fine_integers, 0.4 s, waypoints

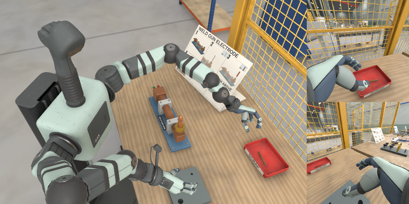R 492 -68 1046, 36 66 -65, 88 -48 0, 70, tips 13 -2 105, 20 80 105, 5 80 105, -9 34 55. L 702 271 1009, 48 -55 -68, -75 -66 1, 40, tips 13 -13 104, 20 -66 105, 5 -66 105, -8 -34 55. Base. Camera 545 -513 1909, -24 64 -73, 94 33 -2
49226,-6754,104624,-21700,-12912,-9949,6966,1252,-201,10474,1971,8047,10537,490,8002,10477,-859,3398,5521,70175,27057,100868,23783,-10747,10282,4013,1256,-1296,10449,1996,-6559,10524,540,-6578,10503,-816,-3373,5535,0,0,0

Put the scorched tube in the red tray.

done
